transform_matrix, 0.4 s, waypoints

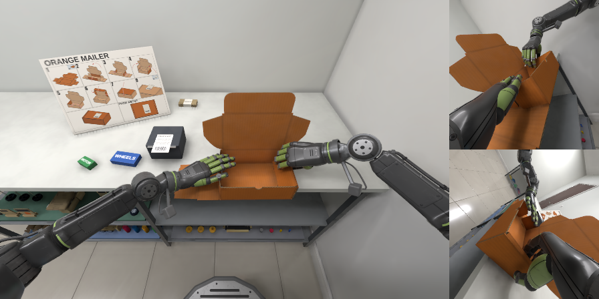R 473 -205 854, 42 18 -89, -1 98 19, 28, tips 15 21 124, 21 63 125, 4 64 125, -13 60 122, -27 62 109. L 434 33 803, 19 -50 -85, -48 71 -52, 27, tips 50 -106 74, 27 -143 97, 5 -153 102, -18 -145 97, -40 -123 85. Base. Head 0 47. Camera 100 0 1337, 68 0 -73, 0 -100 0
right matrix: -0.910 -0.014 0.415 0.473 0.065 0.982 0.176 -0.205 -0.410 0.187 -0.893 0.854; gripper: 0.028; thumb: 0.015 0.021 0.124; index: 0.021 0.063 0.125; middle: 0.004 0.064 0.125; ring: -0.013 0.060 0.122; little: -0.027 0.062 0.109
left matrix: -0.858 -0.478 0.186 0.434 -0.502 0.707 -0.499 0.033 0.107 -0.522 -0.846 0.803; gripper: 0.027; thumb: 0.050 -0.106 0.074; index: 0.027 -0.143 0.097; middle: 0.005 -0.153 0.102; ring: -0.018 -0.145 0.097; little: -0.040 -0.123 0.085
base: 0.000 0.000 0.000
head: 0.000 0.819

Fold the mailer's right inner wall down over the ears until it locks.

right matrix: -0.873 -0.015 0.488 0.483 0.036 0.995 0.095 -0.209 -0.487 0.101 -0.868 0.835; gripper: 0.010; thumb: 0.016 0.031 0.122; index: 0.020 0.052 0.123; middle: 0.004 0.057 0.124; ring: -0.012 0.056 0.122; little: -0.027 0.055 0.109
left matrix: -0.859 -0.477 0.184 0.433 -0.501 0.716 -0.486 0.034 0.100 -0.510 -0.854 0.795; gripper: 0.029; thumb: 0.050 -0.104 0.076; index: 0.027 -0.144 0.097; middle: 0.005 -0.154 0.102; ring: -0.018 -0.142 0.098; little: -0.040 -0.121 0.087
